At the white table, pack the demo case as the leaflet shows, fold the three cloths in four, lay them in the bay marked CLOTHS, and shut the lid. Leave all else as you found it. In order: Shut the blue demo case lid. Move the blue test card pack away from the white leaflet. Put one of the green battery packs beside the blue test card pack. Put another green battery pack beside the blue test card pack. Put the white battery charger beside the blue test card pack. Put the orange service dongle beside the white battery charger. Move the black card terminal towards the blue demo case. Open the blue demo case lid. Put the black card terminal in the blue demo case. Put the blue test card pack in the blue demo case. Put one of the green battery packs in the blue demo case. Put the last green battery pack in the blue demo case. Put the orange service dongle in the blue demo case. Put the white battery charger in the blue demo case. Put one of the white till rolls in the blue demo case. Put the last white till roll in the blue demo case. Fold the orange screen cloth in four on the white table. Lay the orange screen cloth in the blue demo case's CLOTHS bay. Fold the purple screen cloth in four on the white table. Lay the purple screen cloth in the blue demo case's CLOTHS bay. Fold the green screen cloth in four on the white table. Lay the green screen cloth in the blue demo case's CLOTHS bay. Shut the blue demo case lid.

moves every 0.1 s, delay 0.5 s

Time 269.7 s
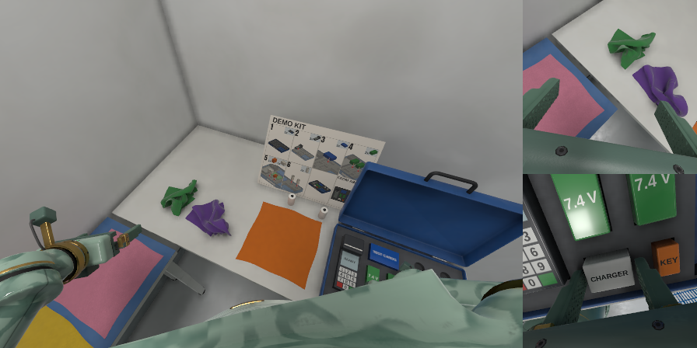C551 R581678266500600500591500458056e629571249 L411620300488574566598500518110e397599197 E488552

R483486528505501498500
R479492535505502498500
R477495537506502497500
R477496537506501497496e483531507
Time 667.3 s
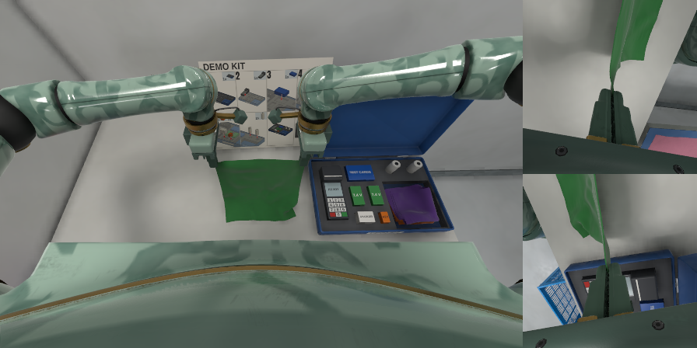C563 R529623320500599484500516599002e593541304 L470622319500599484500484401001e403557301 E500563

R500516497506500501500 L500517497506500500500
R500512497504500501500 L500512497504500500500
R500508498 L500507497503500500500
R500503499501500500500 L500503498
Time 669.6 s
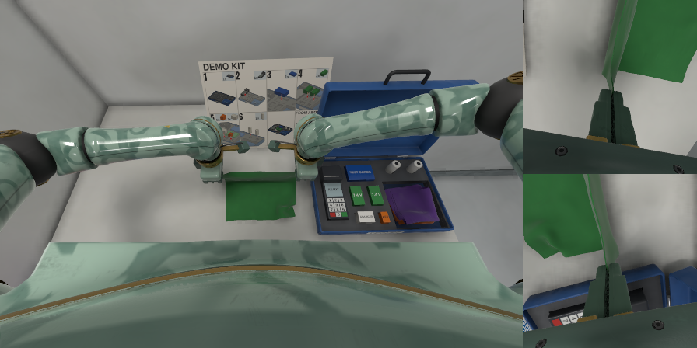C563 R529643320500599511500489599002e593554302 L470643319499599511501511401001e402571293 E500563

R501515487509500500500 L501514485508500500500
R501514486509499501500 L501514484508500501500
R501513486509500501500 L501513484509500500500
R500512487508500500500 L501512485508500500500
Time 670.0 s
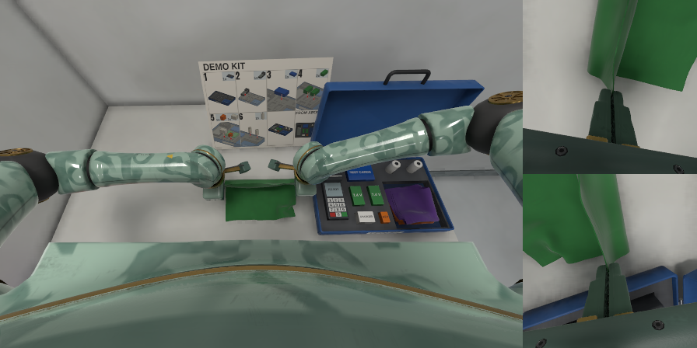C563 R530650316500598522500478598002e593561299 L470649314500598521501521402001e401577288 E500563

R500510488506500500500 L500511486506500500500
R500508489505500500500 L500509488505501500500
R501507489504500500500 L501507489504501500500
R501506490503500500500 L501506489503500500500
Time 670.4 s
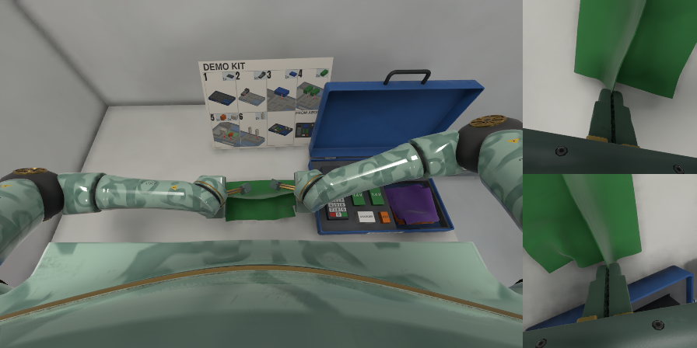C563 R530657309500593536499464593002e593569295 L471657306500594535501535406001e402583283 E500563

R500505492502500500500e497505497 L501504491503500500500
R500504494502500500500 L500503494
R500502496 L500502496
hold
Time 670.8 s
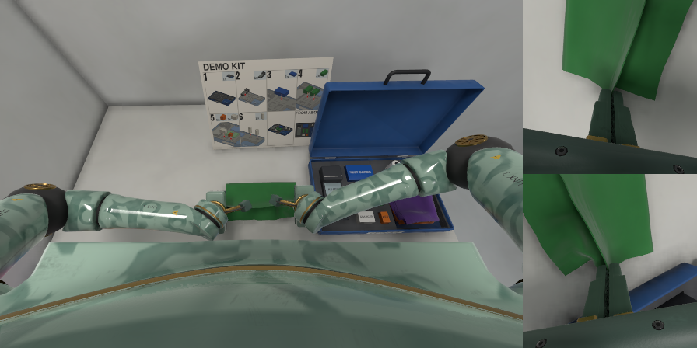C563 R530661304500590544500456590002e593576291 L471661301500590544500544410001e402588277 E500563

L500500499
hold
hold
hold
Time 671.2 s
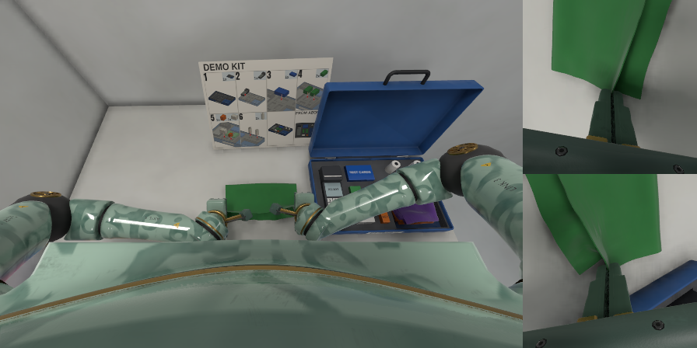C563 R530664301500588547500453588002e592579289 L471663297500588547500547412001e402591275 E500563

R500500498 L501500499
R500501497500500500510 L501500497500500500511
R500500497
R500498497500500500508 L500498497501500501516
R500497497 L500497497
R500496496 L500496496
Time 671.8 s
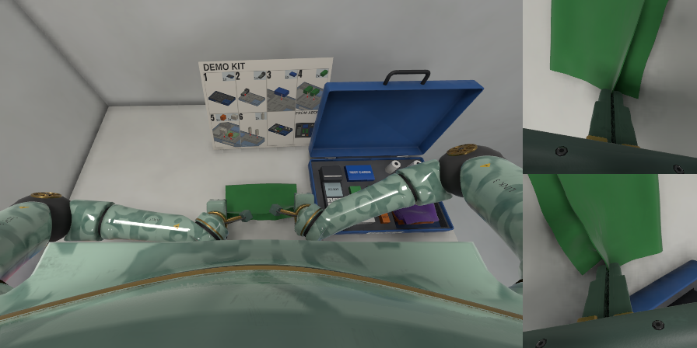C563 R530664301500588547500453588002e592579289 L471663297500588547500547412001e402591274 E500563

R500493494 L500493494
R500489492500500500504 L500490491500500500504
R500485490 L500485489
R500484489 L501483489
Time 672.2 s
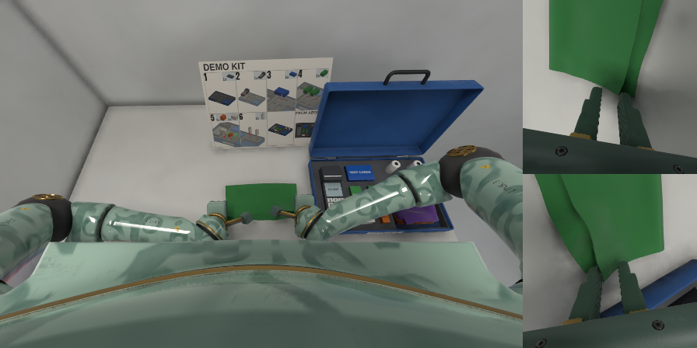C563 R530664300500588547500453588020e592580289 L472663296500588547500547412020e403591274 E500563

R500489493 L501489494
L500497498
hold
hold
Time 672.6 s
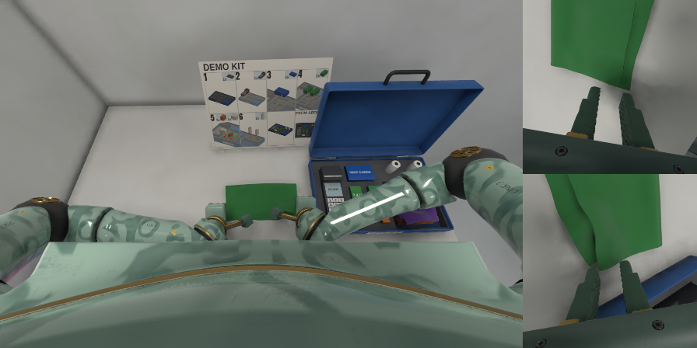C563 R530660297500588547500453588024e593580288 L471659293500588547500547412024e402592272 E500563

hold
hold
R500496500499499500503 L501496500498499498503
R500492502497498500507e501490507 L502492502496498497508e497495506
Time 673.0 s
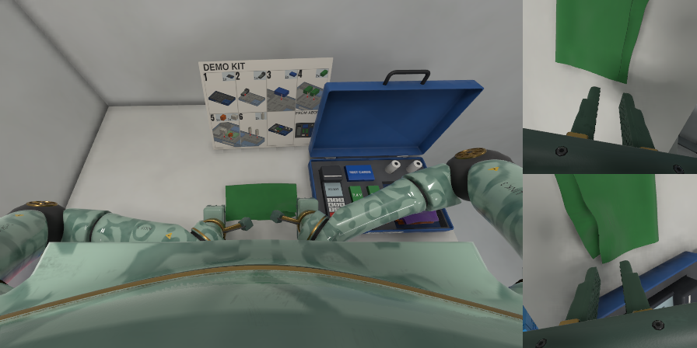C563 R530656294500588547500453588024e594580287 L472656290500588547500547412024e401592271 E500563

R499487504493497500500e503482512 L502487504494496495500e496492508
R499482506490496500506e506477513 L503482506492494493506e493490508
R499478507489495501500e508473513 L504479506490494492500e493488509
R499478508489495501505 L505478507490493492505
R498479511490493500500 L506480507491492491500
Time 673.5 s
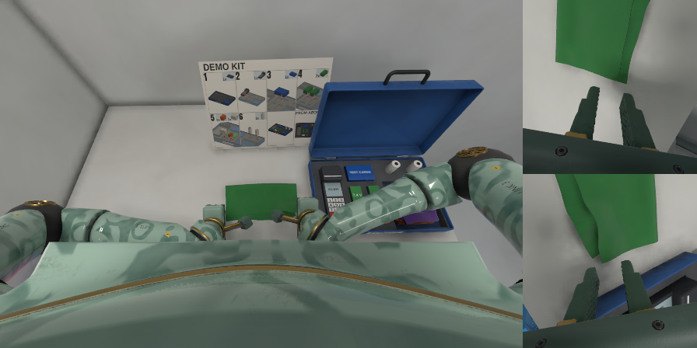C563 R530655295499589546499454589031e595579288 L472654290501589545502545411032e400592271 E500563

R498482512490491500500 L506483506493490491505
R498485515491490500500 L506485507495488492500
R498488516492489499504 L507488507496488492505
R498488517493488499500 L507488507496488492500
